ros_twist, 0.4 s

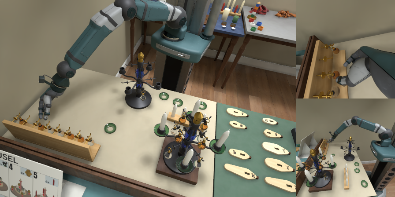R 794 -265 92, 74 34 -58, -4 -84 -55, 23, tips 15 20 125, 15 73 125, 7 43 74. Base. Camera 1024 338 785, -62 -29 -73, -49 87 8

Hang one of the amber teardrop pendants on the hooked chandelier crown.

twist: {linear: {x: 0.052, y: 0.025, z: -0.044}, angular: {x: -0.01, y: 0.01, z: 0.08}}
gripper: {position: 0.023}
thumb: {thumb_x: 0.000, thumb_y: 0.000, thumb_z: 0.000}
index: {index_x: 0.000, index_y: 0.000, index_z: 0.000}
middle: {middle_x: 0.000, middle_y: 0.000, middle_z: 0.000}
cmd_vel: {linear: {x: 0.000, y: 0.000}, angular: {z: 0.000}}
